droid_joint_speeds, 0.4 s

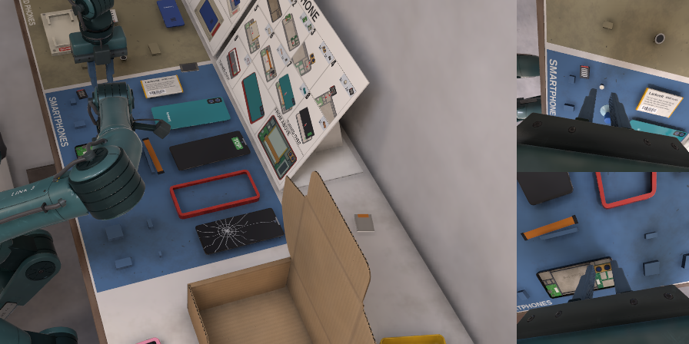R joints 123 22 -116 115 -66 68 -99, 365 -58 43, 0 -1 -100, 0 -100 1, 29. L joints 130 51 -126 118 -70 77 -33, 389 224 56, -1 0 -100, 100 0 -1, 24. Torso joints 248. Base. Camera 210 -1015 1151, 28 60 -75, 94 -35 8

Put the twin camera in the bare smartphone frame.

[-0.08, -0.03, -0.05, 0.03, -0.11, -0.08, 0.03, 0.76, 0.00, 0.00, 0.00, 0.00, 0.00, 0.00, 0.00, 0.78, 0.000, 0.000, 0.000, 0.000]
